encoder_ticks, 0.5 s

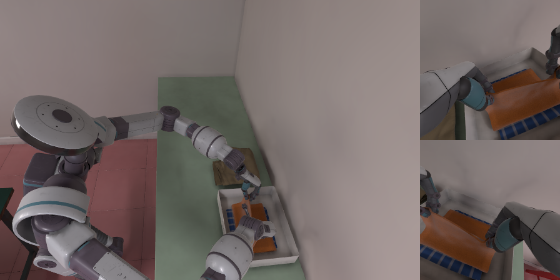R joints 98 42 -90 89 64 -51 61, 832 -121 151, -11 28 -95, 99 1 -11, 0, tips 16 45 153, 27 61 154, 6 64 155. L joints 91 37 -79 88 58 -60 59, 834 84 151, -12 -25 -96, -99 1 12, 0, tips 21 -52 151, 30 -71 154, 6 -69 153. Torso joints 500. Base. Camera 443 -730 1371, 14 71 -69, 99 -13 6
3161,2527,1026,3065,2775,1465,2740,0,16,45,153,27,61,154,6,64,155,3081,2474,1153,3055,2705,1364,2725,0,21,-52,151,30,-71,154,6,-69,153,500,0,0,2048

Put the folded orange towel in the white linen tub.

3160,2513,1026,3037,2800,1457,2717,0,24,71,143,29,44,147,7,55,150,3081,2460,1154,3026,2722,1359,2710,0,24,-71,144,29,-55,148,6,-62,150,501,0,0,2048
